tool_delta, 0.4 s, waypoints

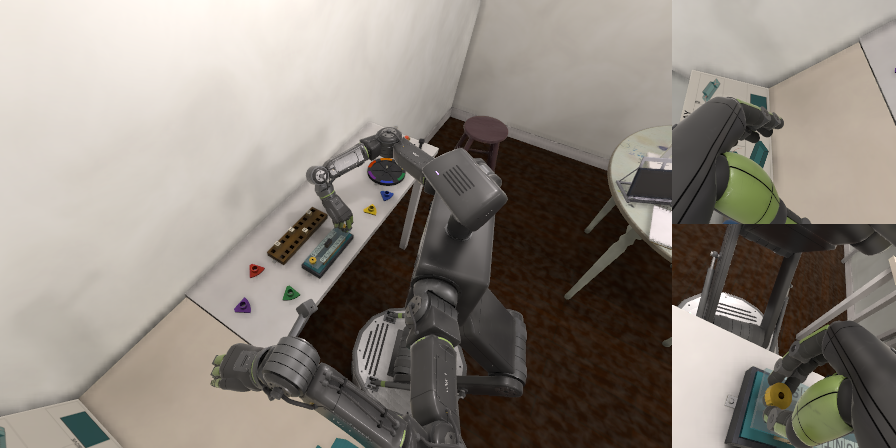R 24 1019 841, 2 100 0, 71 -1 -70, 16, tips 15 30 124, 24 61 126, 6 62 125, -10 43 56, -22 42 51. L -156 707 215, 0 100 0, 94 0 -33, 96, tips 15 12 123, 21 -106 124, 4 -106 125, -13 -107 122, -28 -104 102. Base. Camera 1087, 0 77 64, 100 0 0

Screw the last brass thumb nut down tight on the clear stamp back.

R501499499499500581486t501502500i500499500m500499500r500500500l501500501 L500500500500500500500 B500500500
